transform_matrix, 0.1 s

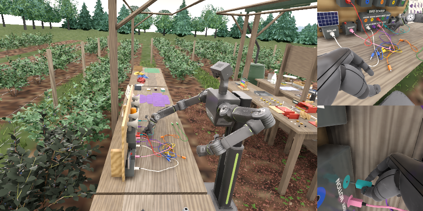R 655 -159 847, 68 72 -18, -8 -17 -98, 2, tips 12 30 104, 14 50 106, 5 38 52, -9 36 47, -18 35 43. L 272 373 1021, -36 -66 -66, -93 34 18, 11, tips 12 -23 105, 13 -56 105, 5 -37 62, -8 -34 56, -18 -33 50. Base. Camera 668 1474 1739, -8 -93 -35, -100 7 5
right matrix: 0.733 -0.079 0.675 0.655 -0.677 -0.172 0.715 -0.159 0.060 -0.982 -0.179 0.847; gripper: 0.002; thumb: 0.012 0.030 0.104; index: 0.014 0.050 0.106; middle: 0.005 0.038 0.052; ring: -0.009 0.036 0.047; little: -0.018 0.035 0.043
left matrix: -0.105 -0.926 -0.364 0.272 -0.675 0.335 -0.658 0.373 0.731 0.176 -0.660 1.021; gripper: 0.011; thumb: 0.012 -0.023 0.105; index: 0.013 -0.056 0.105; middle: 0.005 -0.037 0.062; ring: -0.008 -0.034 0.056; little: -0.018 -0.033 0.050
base: 0.000 0.000 0.000

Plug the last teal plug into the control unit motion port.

right matrix: 0.731 -0.115 0.672 0.662 -0.681 -0.177 0.711 -0.157 0.037 -0.978 -0.207 0.847; gripper: 0.000; thumb: 0.013 0.040 0.101; index: 0.014 0.040 0.102
left matrix: -0.105 -0.926 -0.364 0.272 -0.675 0.335 -0.658 0.373 0.730 0.176 -0.660 1.021; gripper: 0.010; index: 0.013 -0.055 0.105; ring: -0.008 -0.034 0.055
